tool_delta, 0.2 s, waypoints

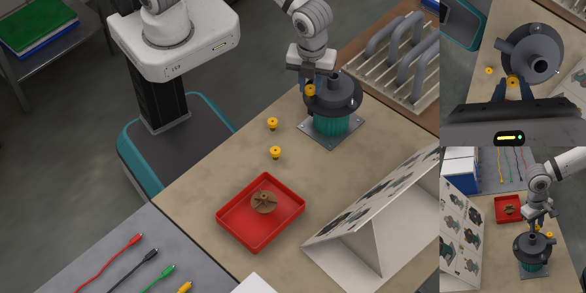R 115 1197 1115, -1 100 0, 95 1 -31, 28. Camera 1368, -7 78 62, 100 9 0

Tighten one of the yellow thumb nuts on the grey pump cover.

R500500500500500552488
